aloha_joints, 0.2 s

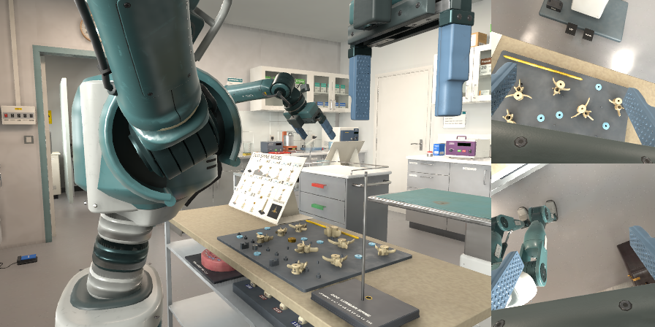R joints 29 122 2 118 -49 104 -155, 257 -384 1255, 0 0 -100, 0 -100 0, 110. L joints 124 56 -108 106 -111 76 69, 565 311 1214, 68 21 -71, 30 -95 1, 109. Torso joints 453. Base. Camera -1 -672 1233, 31 95 -10, 95 -31 -1
[2.159, 0.980, -1.886, 1.849, -1.934, 1.331, 1.204, 0.99, 0.499, 2.121, 0.036, 2.054, -0.851, 1.806, -2.703, 1.00, 0.453, 0.000, 0.000, 0.000]

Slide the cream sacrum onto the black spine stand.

[2.130, 0.972, -1.897, 1.843, -1.965, 1.317, 1.235, 0.65, 0.496, 2.122, 0.038, 2.053, -0.850, 1.806, -2.703, 1.00, 0.453, 0.000, 0.000, 0.000]
